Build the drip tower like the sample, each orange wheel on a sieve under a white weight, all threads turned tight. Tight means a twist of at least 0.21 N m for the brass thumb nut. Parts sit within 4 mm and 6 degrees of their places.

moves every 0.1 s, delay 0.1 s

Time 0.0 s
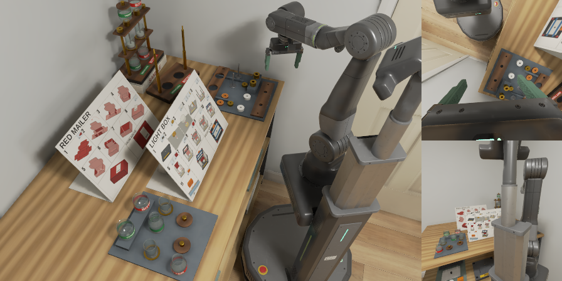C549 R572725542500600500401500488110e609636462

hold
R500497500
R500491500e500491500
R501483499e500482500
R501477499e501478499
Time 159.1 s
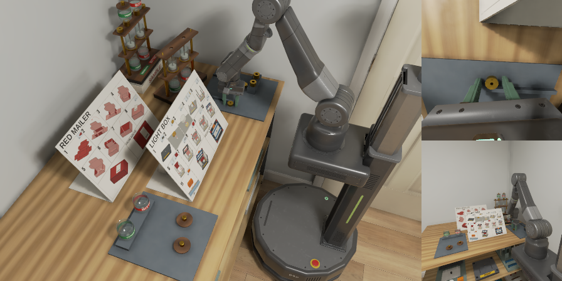C549 R523784552500600500402500522044e550643520

R501499500500500500460
R501499500500500500460
R501499499500500500460
hold
R500499499500500500464
R500500500
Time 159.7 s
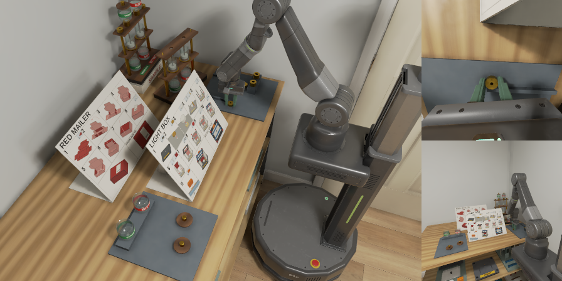C549 R523784552500600500402500522026e550643520

hold
hold
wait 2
R501492500
R501483500
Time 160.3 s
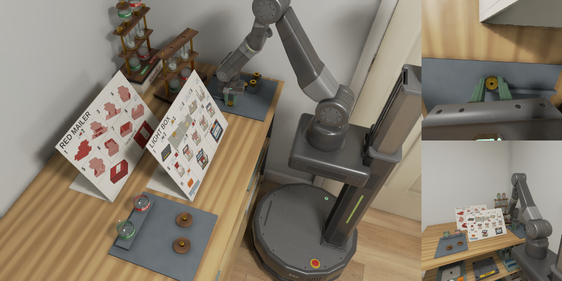C549 R523784552500600500402500522026e550643520

R499470501
R496460504
R491451511
R486448517500497500500
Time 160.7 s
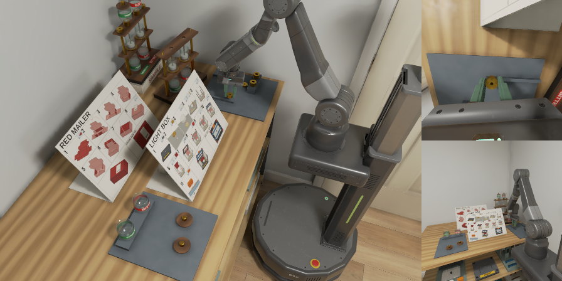C549 R522770553500600500402500522026e557636516

R484455518500482500500
R485464517500466500500
R484469518500456500500
R484471519500452500500
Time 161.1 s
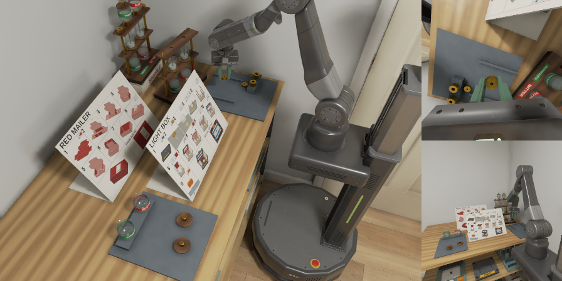C549 R515751562500600500401500486026e565631514

R482472521501451500500
R481471522501451500500
R479470523500451500500
R478470525500451500500
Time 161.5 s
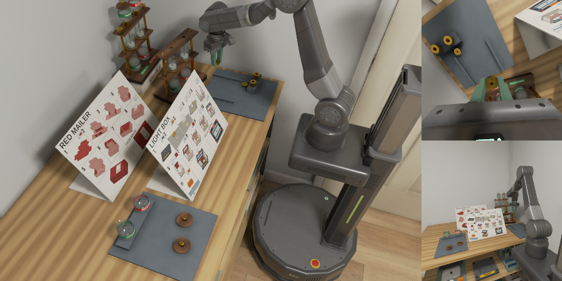C549 R506738571500600500437500422026e565632516

R477470527500451500500
R477471527500450500500
R478474525501450500500
R479476523501451500500
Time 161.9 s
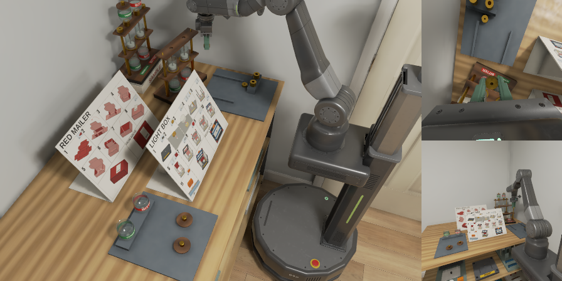C549 R496725583501600500508500400026e560637522

R481478522500451500500
R482481521500451501500
R484484518500451501500
R485486516500454500500
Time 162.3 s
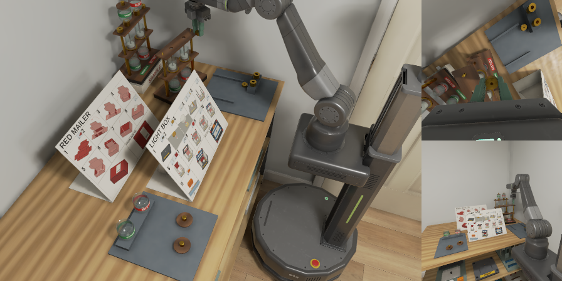C549 R487716593500600500574500433026e553644528

R483488519501468500500
R481491521501484501500
R486499515500494501500
R493507508
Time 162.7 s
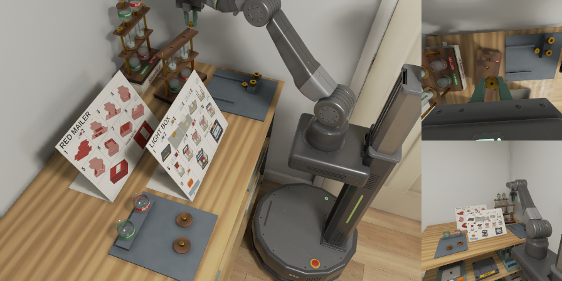C549 R480712601500600500594500467026e545655535

hold
R501501499
hold
hold
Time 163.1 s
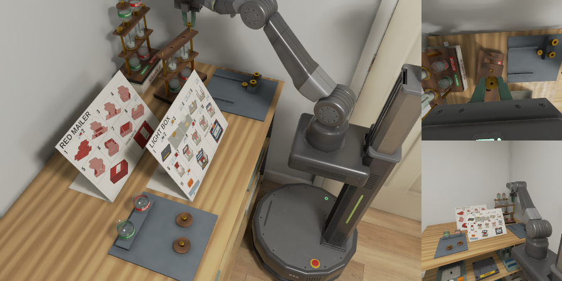C549 R478715603500600500595500468026e543659537

hold
R501501501
R502502502
R502503503
R502503502
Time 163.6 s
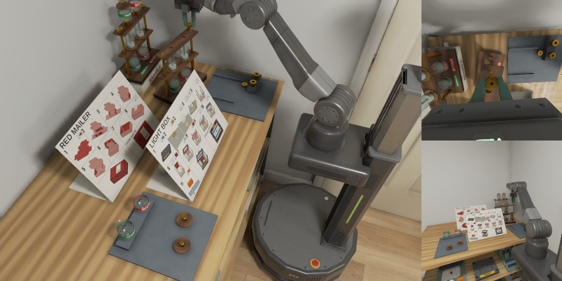C549 R478715604500600500595500468026e543659537

R502504502500500499500
R502503502
R501503502
R501502502
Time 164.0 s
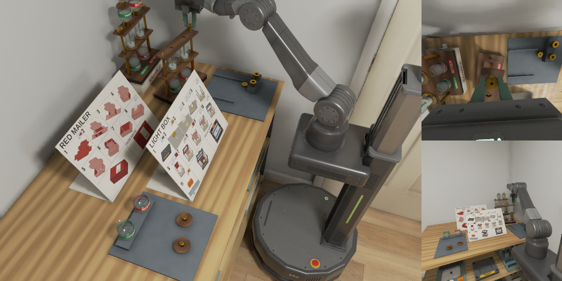C549 R479717606501600500595499468026e542661539

R501501500
R501502499
R501503498
R501504498
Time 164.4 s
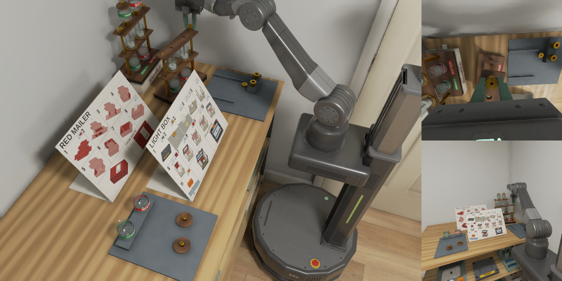C549 R479719607501600500595499468026e542661539

R501504498
R501504499
hold
hold
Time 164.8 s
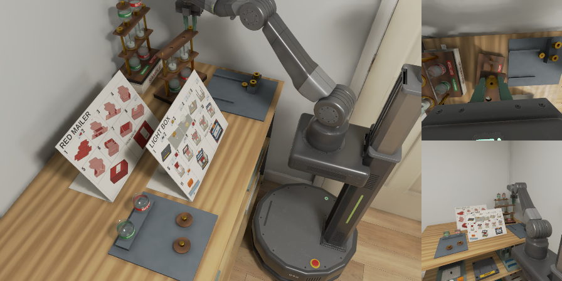C549 R479721606501600500595499468026e542661539

R500500499501523500500
R500500499501545500500
R500500499501553501500
R500500499501554501500
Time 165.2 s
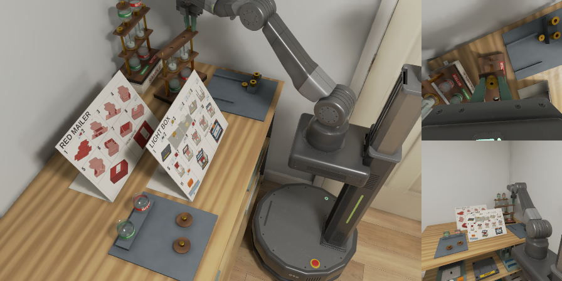C549 R479721606501600500573500431026e542661539

R500500499500554500500
R500500499500553501500
R500500499501553501500
R500500499501553500500
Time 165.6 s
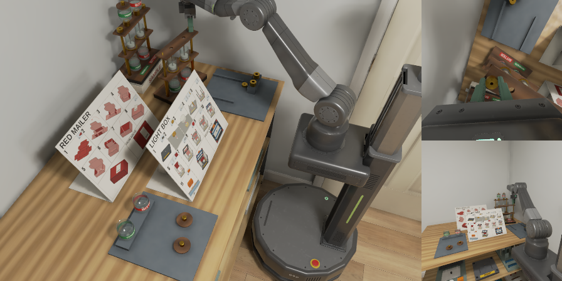C549 R479721606501600500499500400026e542661539

R500500499501553500500
R500500499501554500500
R500500500501554501500
R500500500501553500500
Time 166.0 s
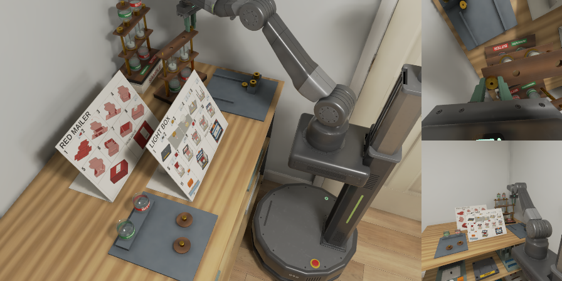C549 R479721606501600500426500433025e542662539

R500500500501553500500
R500500500501553500500
R500500500501554500500
R501500500502554500500
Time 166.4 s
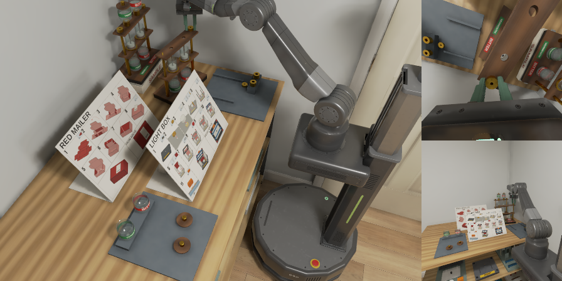C549 R479721606501600499400501497025e542662539

R501500500502553500500
R501500500501553500500
R501500499501553500500
R501500499501554500500
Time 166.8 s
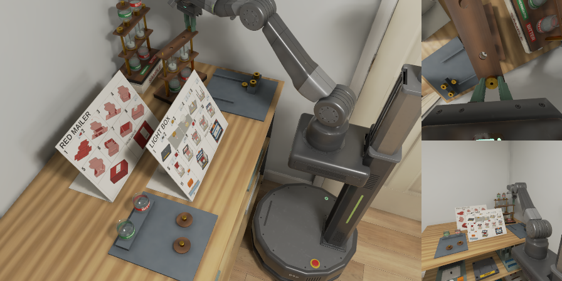C549 R479721606500600500437500578025e542661539

R501500499501554500500
R501501499501549500510
R501501499501530500500
R501501499501506500500
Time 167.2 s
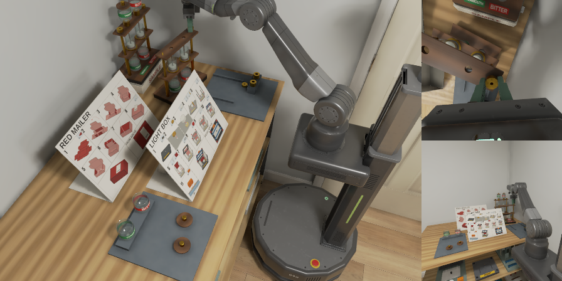C549 R479721606500600500507500600025e542661539

R501501499500476500500
R501498499500453500500
R501498499500444500500
R501499499500442500500
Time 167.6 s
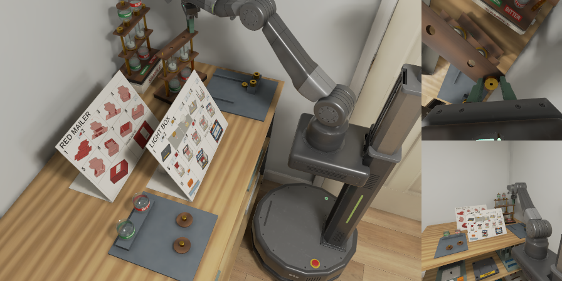C549 R479721607500600500464500593035e542661539

R501499499500442500500
R501499499500442500500
R501499498500442500500
R501499498500442500500
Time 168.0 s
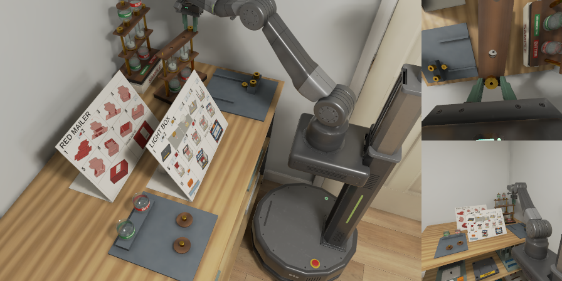C549 R479721607500600500405500530035e542661539

R501499499500442500500
R501499499500442499500
R501499499500443499500
R500499498500443500500
